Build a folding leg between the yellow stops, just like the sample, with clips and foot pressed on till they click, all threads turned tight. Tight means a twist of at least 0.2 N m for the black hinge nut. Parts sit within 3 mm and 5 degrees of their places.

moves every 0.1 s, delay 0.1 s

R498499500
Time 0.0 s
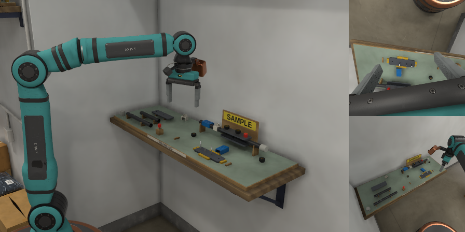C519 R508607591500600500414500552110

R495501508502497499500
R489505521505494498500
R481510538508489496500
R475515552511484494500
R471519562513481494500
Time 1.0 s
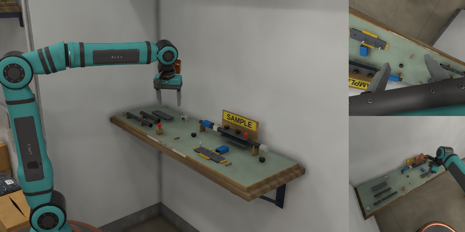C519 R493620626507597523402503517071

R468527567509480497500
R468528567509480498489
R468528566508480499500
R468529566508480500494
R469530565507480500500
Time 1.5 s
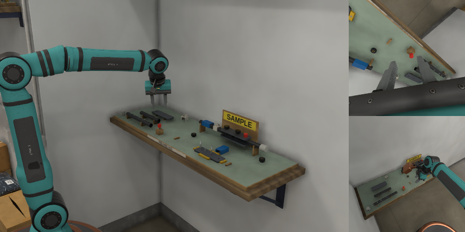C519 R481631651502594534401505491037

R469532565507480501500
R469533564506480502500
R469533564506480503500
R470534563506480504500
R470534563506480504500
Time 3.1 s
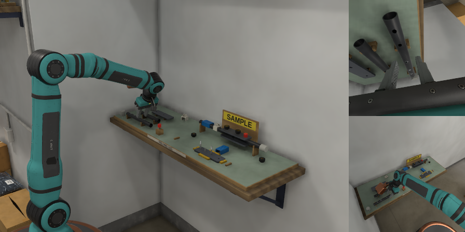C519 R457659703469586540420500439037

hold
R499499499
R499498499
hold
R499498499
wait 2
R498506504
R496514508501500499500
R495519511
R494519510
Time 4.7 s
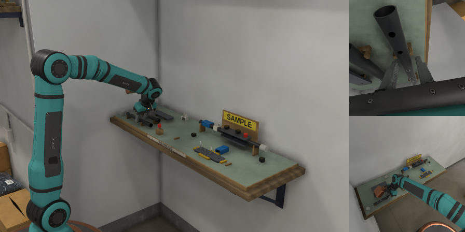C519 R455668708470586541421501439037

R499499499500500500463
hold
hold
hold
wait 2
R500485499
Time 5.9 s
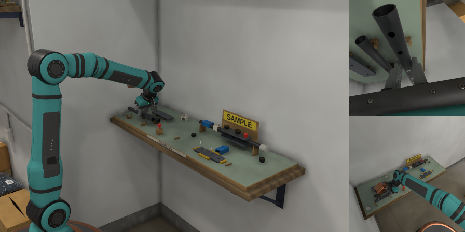C519 R460656701470586541420501439022

R548483445
R550488443
R551492441
R551495441
R552497441499500500500
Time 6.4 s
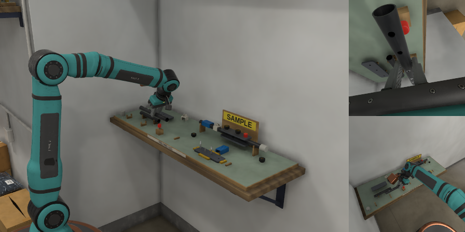C519 R478651682469586542421501439022

R552498441
R552500441
R551502441
R551504441
R551505441
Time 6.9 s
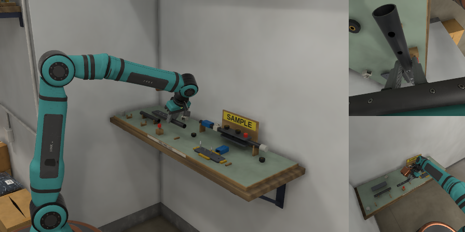C519 R500651657469586541421501439022

R551508442
R549508444499500500500
R542509452
R533507462
R520505476
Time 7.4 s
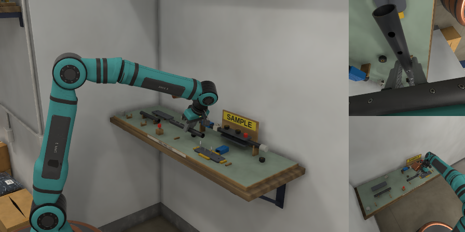C519 R518655637469586541421500439022

hold
hold
R500500498
hold
hold
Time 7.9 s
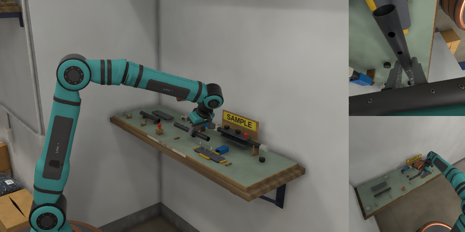C519 R521656634469586540421500439022

R499503499
R499507499
R499510499
R499511500
R500512500
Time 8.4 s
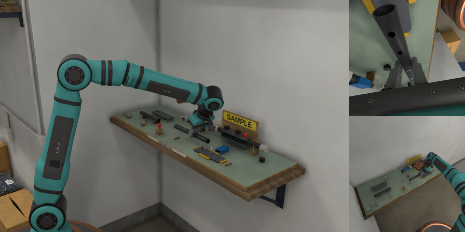C519 R521659634469586540421500439022

R500513499
R498510499
hold
R498501500
R500500500
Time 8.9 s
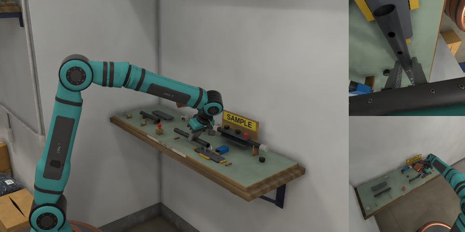C519 R520663634469586540421500439022

R500500500
R499501500
hold
hold
hold
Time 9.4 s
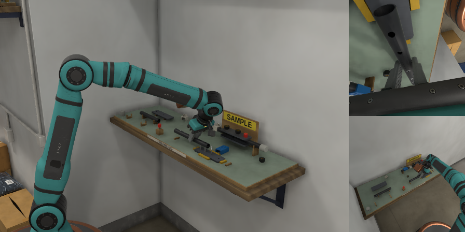C519 R521664634469586540421500439022

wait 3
R498498499
hold
hold
R499504500
R499509500
R499514500501500500500
R499514500
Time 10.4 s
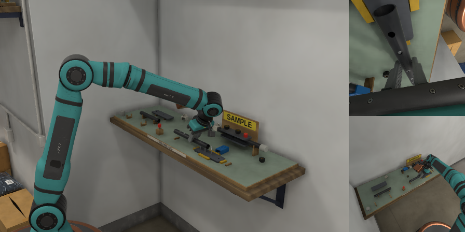C519 R520666634469586540421500439022

R498510499501500499500
hold
R499501500
R499499500
hold
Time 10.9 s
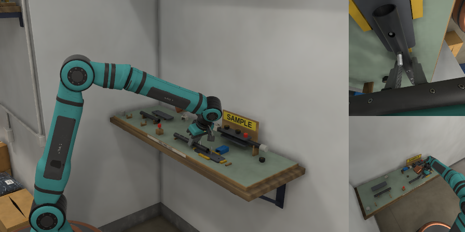C519 R520669634470586541421501439022

hold
R499499500500500500510
R499499500500500500507
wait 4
R499486499
R498475502
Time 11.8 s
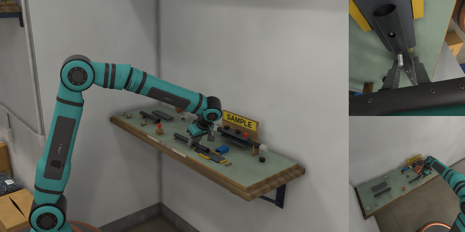C519 R520669634470586541421501439029

R489469518
R477471537
R466477553
R460481561
R458486564501500501500
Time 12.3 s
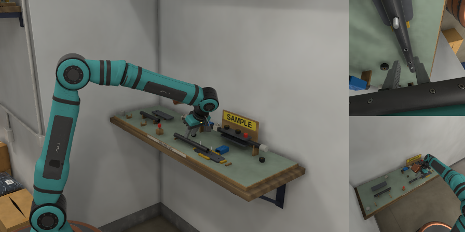C519 R516660642470586541421501439029

R457488566501500501504
R456491567
R456493567501500501505
R456494567
R456495567
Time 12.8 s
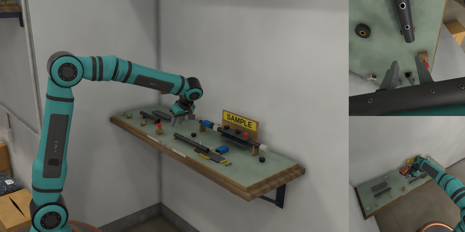C519 R498656670469586541421500439035

R456497567
R456499567
R456501567
R457502568
R457504567
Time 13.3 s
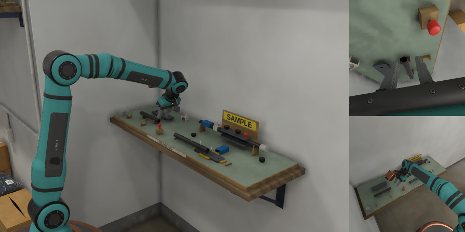C519 R482656696469586541421500439035

R458505565
R464505555
R471505544
R481503528501500501500
hold
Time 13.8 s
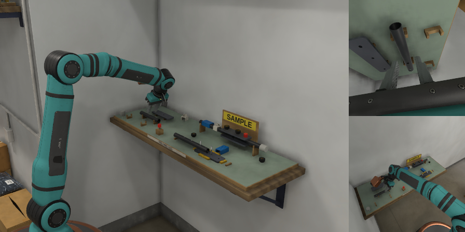C519 R468658718469586541421500439035

hold
hold
hold
R497507503
R495514507
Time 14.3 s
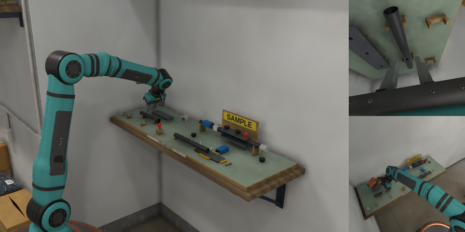C519 R466659721468585541421500439035

R493519509
R492519509
R492516508501500499500
R493514507
R495509505
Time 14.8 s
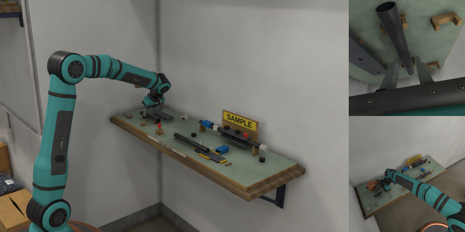C519 R464665724468585542421500439035

hold
hold
R499499499500500500465
hold
hold
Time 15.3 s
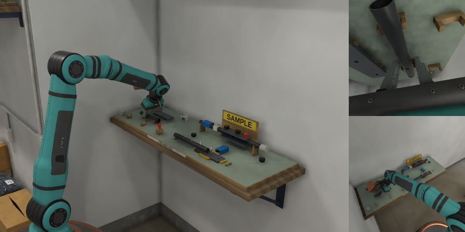C519 R463667725469585542421501439022

hold
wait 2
R500485498
R502471495
R511461482
R521460468
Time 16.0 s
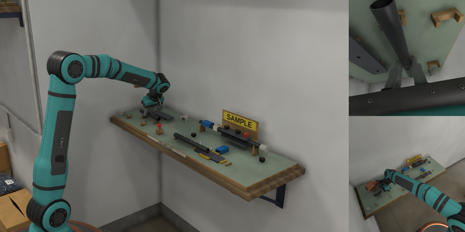C519 R464661724469585542421501439022

R531468453
R537477443
R541484437
R542489435
R543492434
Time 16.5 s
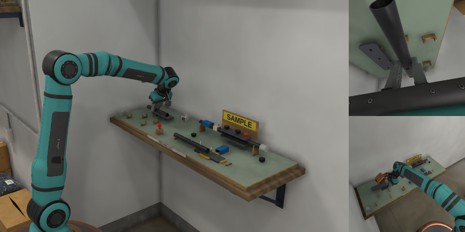C519 R478652703468585543421501439022

R543494434
R543495433
R543496433
R543497433
R543498433
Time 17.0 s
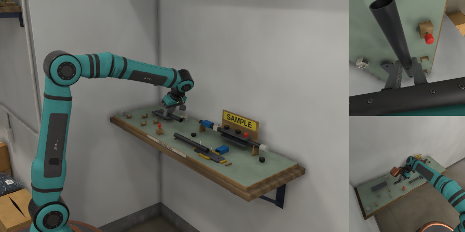C519 R495650678468585543421501439022

R543498433
R544498433
R544499433
R543501433
R543502434499500500500
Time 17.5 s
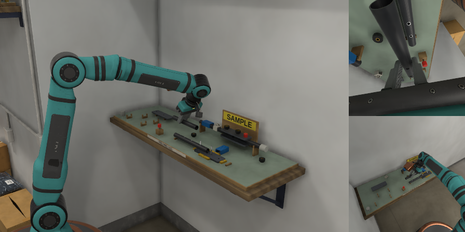C519 R512650652468585543421501439022

R543502434
R543503433
R544504433
R543505433
R543505434
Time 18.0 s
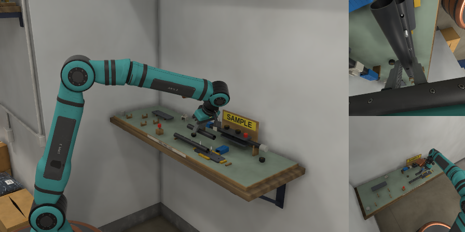C519 R527651629468585543421501439022

R543506434
R542507436
R536507445
R528506456
R517503472
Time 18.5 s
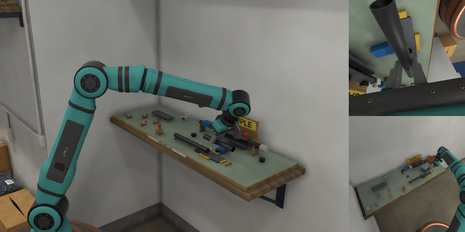C519 R544654603468585542421501439022

hold
hold
hold
hold
R499504499
R499508499
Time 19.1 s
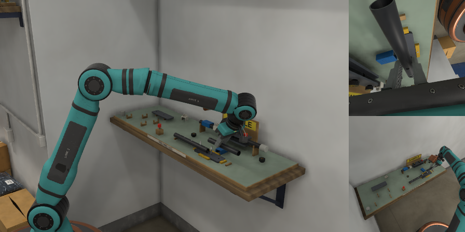C519 R547655600468585542421500439022

R499511499
R499512499
R500513499
R500513499
R499509499
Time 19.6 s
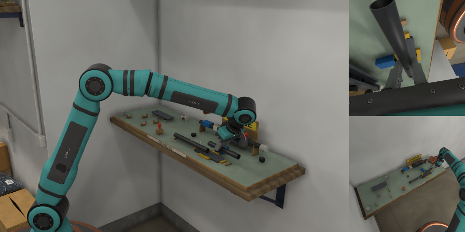C519 R547660599468585542421500439022

R497505500
R498501500
R499501500
hold
R499501499
